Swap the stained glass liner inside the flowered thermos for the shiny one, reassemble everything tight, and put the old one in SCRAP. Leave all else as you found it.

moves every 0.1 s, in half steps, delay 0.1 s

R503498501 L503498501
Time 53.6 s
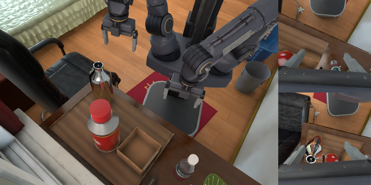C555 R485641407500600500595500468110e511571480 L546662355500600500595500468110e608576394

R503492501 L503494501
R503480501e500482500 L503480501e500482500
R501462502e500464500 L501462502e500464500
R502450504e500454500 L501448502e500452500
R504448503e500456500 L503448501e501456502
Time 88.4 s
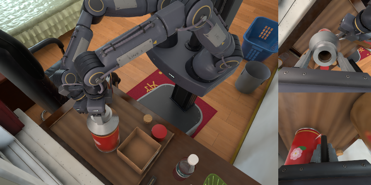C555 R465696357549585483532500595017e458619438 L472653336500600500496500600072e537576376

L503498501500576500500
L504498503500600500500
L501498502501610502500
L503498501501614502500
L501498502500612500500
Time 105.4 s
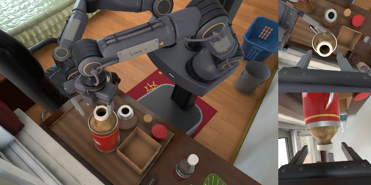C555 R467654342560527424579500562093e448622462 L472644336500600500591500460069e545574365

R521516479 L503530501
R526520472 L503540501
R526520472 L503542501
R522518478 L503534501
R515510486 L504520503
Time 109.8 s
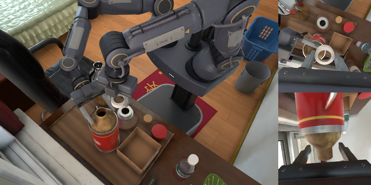C555 R474658334560527424579500562078e450625455 L490642343500600500591500460052e560564368

R504480498 L598500536
L601500537
L598500536
R503498501500500500475 L594500536
L587500533
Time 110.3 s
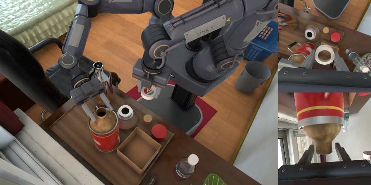C555 R474655334560527424579500562052e450623454 L515643352500600500591500460052e584555372

L579500530
L557500521
L537500515
L517498507
L506498504
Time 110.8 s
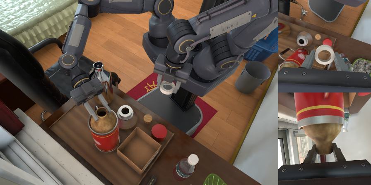C555 R474655334560527424579500562042e450623454 L531643358500600500592500460052e601554375

hold
hold
R501484502
R501466502
R501434502
R504406503 L504498503
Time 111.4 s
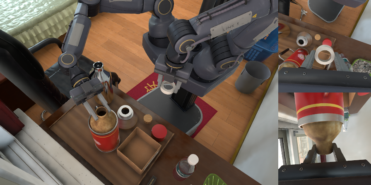C555 R474653334560528425578500562042e450621454 L531643357500600500592500460052e601554375

R504386503
R503380501
R501380502
R501376502
R501380502
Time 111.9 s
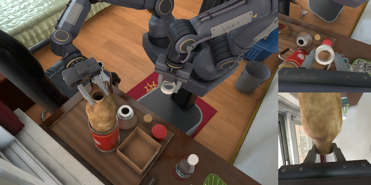C555 R475626334560528425578500562042e455605455 L531643358500600500592500460052e602554375

R503384501
R513400496496502500500
R530418489496506500500
R560446477497508499500
R586472466499508498500
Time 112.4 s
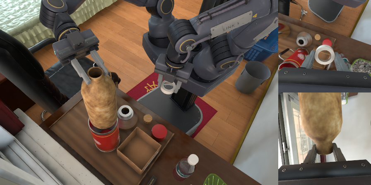C555 R477599333558527423580501561042e462592454 L531643358500600500592500460052e602554375

R603494460499510498500
R605506459500510500500
R594534465500510500500
R577562471500510500500
R551590482502510499500
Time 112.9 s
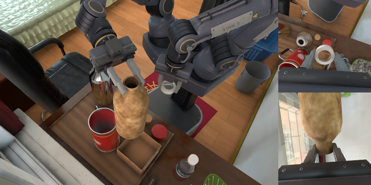C555 R502599322551526418585501553042e468586449 L531643357500600500592500460052e602554375

R529604490502510499500
R508610498503510501500
R499602503501510502500
R498576505
R500550504
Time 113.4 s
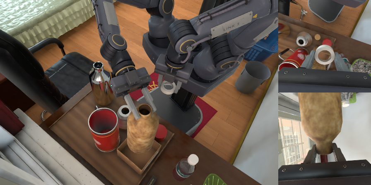C555 R509625319543526414589501545042e464596444 L531643357500600500592500460052e602554375

R502522504
R502504504500502500500
hold
R502494504499500498500
hold
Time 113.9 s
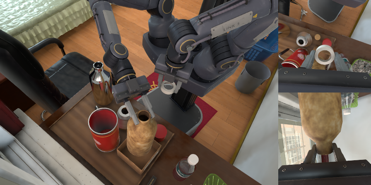C555 R509632319542527413590501544042e462600443 L531643357500600500592500460052e602554375

hold
hold
hold
R500494504
hold
hold
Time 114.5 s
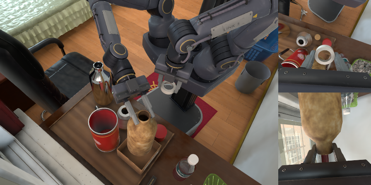C555 R509632319543527414590500544042e462600443 L531643357500600500592500460052e602554375

hold
R500510504
R500528504
R499552503
R501566502
R502572504
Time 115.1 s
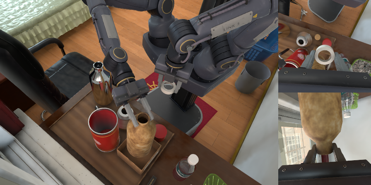C555 R509638319543526413590500544042e460605442 L531643357500600500592500460052e602554375

R503562505
R500546504
R500528504
R499516503
R502512504
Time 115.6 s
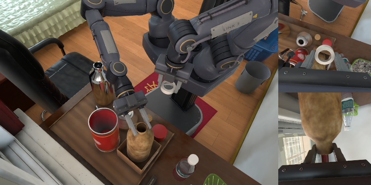C555 R509654319543527414590500544042e456619441 L531643357500600500592500460052e602554375

hold
R502502504
hold
hold
R501496502
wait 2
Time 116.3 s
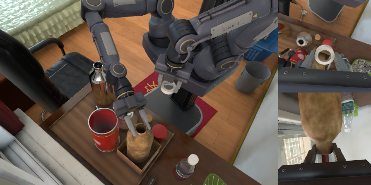C555 R508656319543526414590500544042e456621441 L531643357500600500592500460052e601554375

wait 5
R502496504500500500514
R501498502
hold
hold
hold
hold
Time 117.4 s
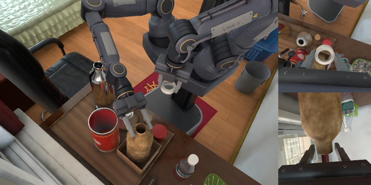C555 R508656319543526414590500544056e456621441 L531643358500600500592500460052e602554375

hold
R502490504
R504474503501500502508
R500458509504502503500
R491446518508502503500
R476456541513504505500
R460478569517506507500
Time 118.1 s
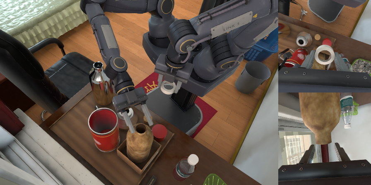C555 R508648321541530414590500543057e458610442 L531643357500600500592500460052e602554375

R449498590521508507500
R441502598524508508500
R440502601524506508500
R440502601524506508500
R439502603525508510500
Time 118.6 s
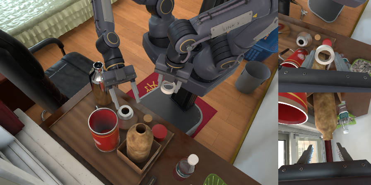C555 R495646342534548419593498537064e462588461 L531643358500600500592500460052e601554375

R441502603525508510500
R442502600524506508500
R439502602524506508500
R440502601525506510500
R442502600525508510500
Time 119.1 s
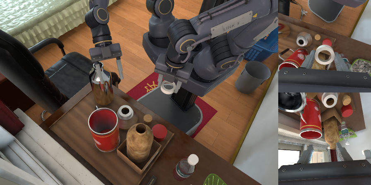C555 R478647369524566429595498530064e473573480 L531643358500600500592500460052e601554375

R445502596524508508500
R447502591521506507500
R458500572519504506500
R471500550513502505500
R486500527
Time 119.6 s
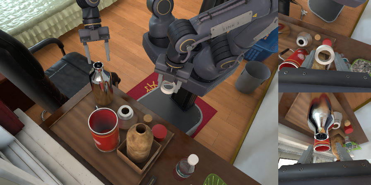C555 R464647392515580442597500524064e484565491 L531643358500600500592500460052e601554375

R495500512503500501500
hold
hold
hold
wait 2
R504500498
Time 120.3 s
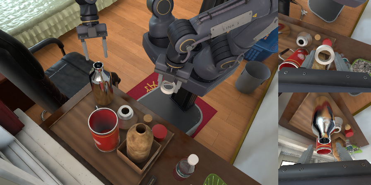C555 R462647396514583445597500524064e485565491 L531643358500600500592500460052e601554375

hold
hold
hold
R504510498
R504522494
R505536487
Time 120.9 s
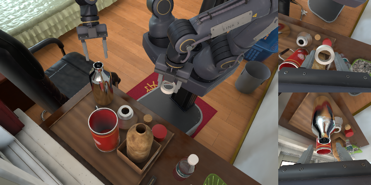C555 R462648395514583445597500524064e484565491 L531643358500600500592500460052e601554375

R505544484
R505540487
R505528491
R503512496
hold
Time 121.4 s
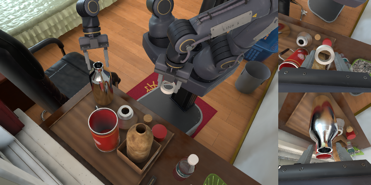C555 R463658391514582445597500524064e478569487 L531643358500600500592500460052e601554375

hold
R503498501500500500471
hold
hold
hold
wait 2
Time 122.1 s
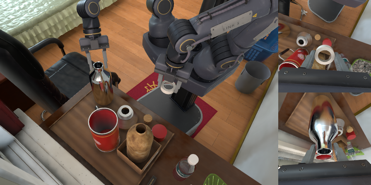C555 R463658391514583445597500524043e478569486 L531643358500600500592500460052e601554375

hold
hold
R501500502501500502492
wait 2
R501486502
R503468501
R502438499
R502414499496502502500
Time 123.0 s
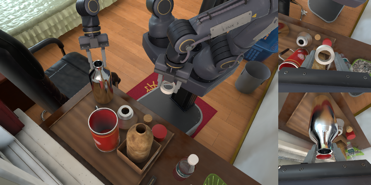C555 R463655391514583447597500524042e479568486 L531643358500600500592500460052e601554375

R501392502
R502384499
R504382494
R504384485
R506388468
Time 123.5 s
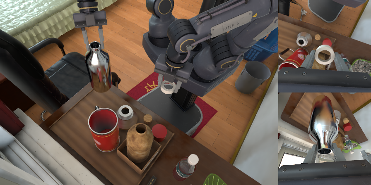C555 R463628391513583446597500523042e490561491 L531643358500600500592500460052e601554375

R509396451
R513412431
R517428416496502500500
R518446402
R519458395
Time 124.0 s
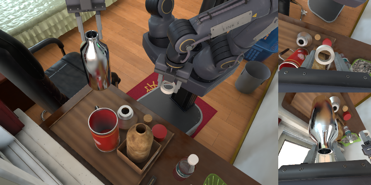C555 R466606374512583446597500522042e488562481 L531643358500600500592500460052e601554375

R519468395
R520470396
R519470395
R517474398
R514494415497502499500
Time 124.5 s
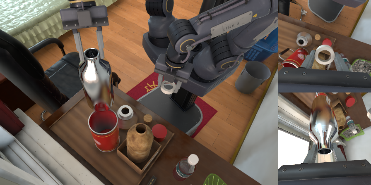C555 R471599346512583446597500522042e484568454 L531643357500600500592500460052e602554375

R512516438
R506528471
R499528494
R498516505
R499502507
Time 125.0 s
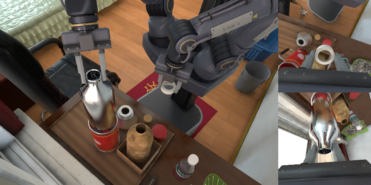C555 R473605334512583445598500522042e485575440 L531643357500600500592500460052e602554375

hold
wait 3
R499492507
hold
R501494506498500501500
R502494504
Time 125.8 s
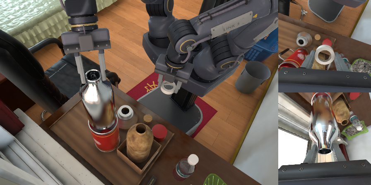C555 R473605334512583445598500522042e485574441 L531643357500600500592500460052e602554375

hold
hold
R500496504
R500498504
R501502506
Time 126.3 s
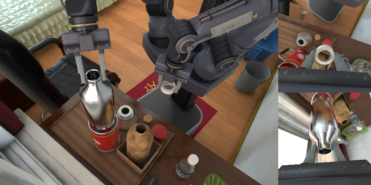C555 R473606334512583445598500522042e485574441 L531643357500600500592500460052e602554375

R503504505
R502504504
R502502504
R502504504
R502504504
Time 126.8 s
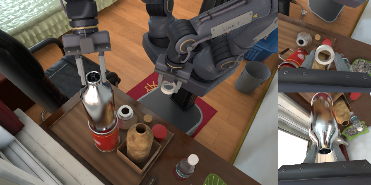C555 R473608335512583445598500522042e484574442 L531643357500600500592500460052e602554375

R502504504
R500504504
hold
hold
R502494504
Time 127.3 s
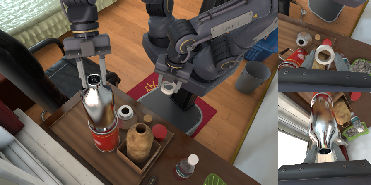C555 R472610335512583445598500522042e483574442 L531643357500600500592500460052e602554375

hold
hold
hold
R502512504
R502532504
R501556506
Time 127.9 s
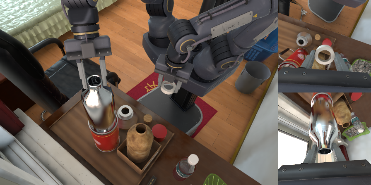C555 R473613334512583445598501522042e483574443 L531643357500600500592500460052e602554375

R501570506
R501582506
R500584504
R500582504
R503582505
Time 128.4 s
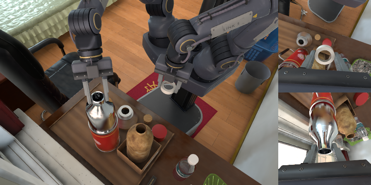C555 R472634334512582444598501522042e479577444 L531643357500600500592500460052e602554375

R501580506
R501572506
R500554504
R502536504
R502518504
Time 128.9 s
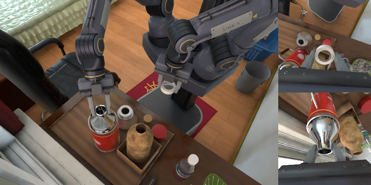C555 R472654335512583445598500522042e475582442 L531643357500600500592500460052e602554375

R503514505
hold
hold
R501498502
hold
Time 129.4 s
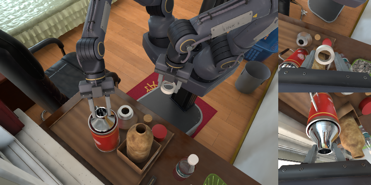C555 R472656335512583445598500522042e474583442 L531643358500600500592500460052e602554375

R502494504
hold
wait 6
R502494504500500500513
R501498502
hold
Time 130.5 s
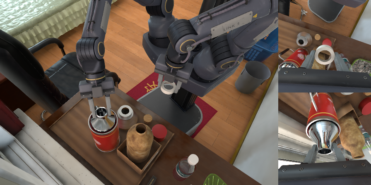C555 R473656335512583445598500522042e474583442 L531643357500600500592500460052e602554375

hold
hold
R502492504 L493500499
R501476502500500500483 L479500495
R498458505500494500500 L454500485500498500500
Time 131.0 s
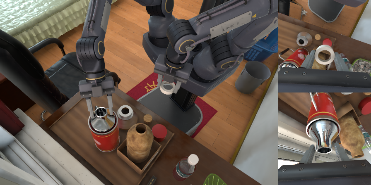C555 R473655335512583445598500522055e475583442 L530643357500600500592500460052e601554375

R495450513503484501500 L429502473
R486466525504474503500 L410504466
R477490538504466503500 L401504462499498503500
R472510547504462503500 L396504462
R470516553504462504500 L396504460
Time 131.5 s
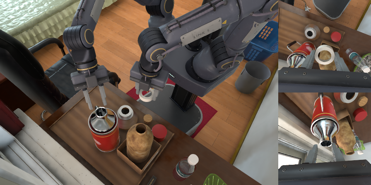C555 R469648341521584450591501541038e472584445 L509644349500600500592500461052e581556372

R471522550504462504500 L396504460500498500500
R472528547504462504500 L393504459
R477534543504462504500 L399504463
R478538542504460504500 L404504463
R480544537504460504500 L425502470499498503500
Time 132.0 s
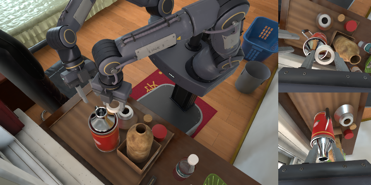C555 R461655353533587463571502570038e464591449 L481646338501600500593500462052e555567366

R486550529504462504500 L450502480
R491554527504462504500 L472498489
R495554521504462504500
R495550513504466504500
R499544507504472503500
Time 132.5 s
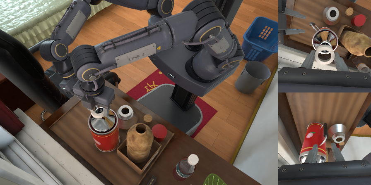C555 R457669359540589480542501591038e460601445 L471646334500600500593500463052e543576364

R501530506503482501500
R502512504501492502500
hold
hold
hold
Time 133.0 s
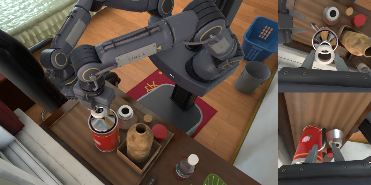C555 R457674360541590486532500595038e460606441 L471646334500600500593500463052e543576364

hold
hold
R504500498
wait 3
L504508504
L505516511
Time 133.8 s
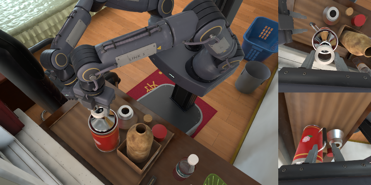C555 R457675360541590486532500595038e460606441 L471646334500600500593501463052e543576364

L506518513
L505516511
L505510506
hold
hold
